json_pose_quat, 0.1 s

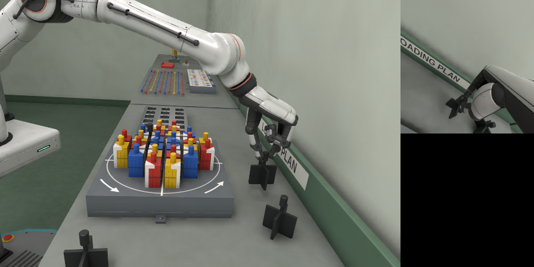R 864 207 130, 6 4 -100, 91 42 7, 1, tips 21 48 176, 23 81 178, 9 62 96, -14 58 85, -30 57 77. Camera 907 -492 443, -29 88 -37, 94 34 7
{"arm": {"position": [0.864, 0.207, 0.130], "rotation": [0.012, 0.539, 0.842, 0.033], "gripper": 0.001, "thumb": [0.021, 0.048, 0.176], "index": [0.023, 0.081, 0.178], "middle": [0.009, 0.062, 0.096], "ring": [-0.014, 0.058, 0.085], "little": [-0.030, 0.057, 0.077]}}

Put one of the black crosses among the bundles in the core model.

{"arm": {"position": [0.847, 0.207, 0.173], "rotation": [0.011, 0.539, 0.842, 0.033], "gripper": 0.000, "thumb": [0.023, 0.058, 0.174], "index": [0.024, 0.071, 0.175], "middle": [0.009, 0.062, 0.092], "ring": [-0.015, 0.059, 0.081], "little": [-0.030, 0.058, 0.074]}}
